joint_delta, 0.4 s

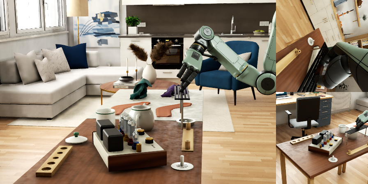R joints 37 5 127 42 -104 -87, 504 -154 241, 43 -25 -87, 48 88 -1, 20, tips 20 29 148, 20 83 150, 8 54 75, -14 51 67. Torso joints 694. Base. Camera 1409 1373 548, -41 -89 -18, -91 42 -1

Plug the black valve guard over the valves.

R421625386497496512485t500509498i501491498m500499501r500500500 B500500500
